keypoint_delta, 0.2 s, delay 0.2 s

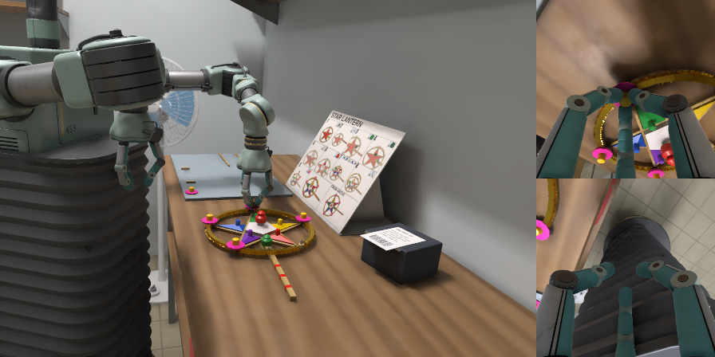R -271 269 846, 0 100 0, -96 0 -28, 31, tips 0 -24 147, 20 12 146, -21 12 146. L -20 376 1062, 0 100 0, 99 0 10, 10, tips 0 12 146, 11 -6 146, -12 -7 146. Base. Camera 418, 2 28 96, 100 -6 0

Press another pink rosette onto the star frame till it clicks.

R500500500499500500499500500i500500500m500500500 L500511501489499498509499500t500489494i487508492m515510491 B500500500
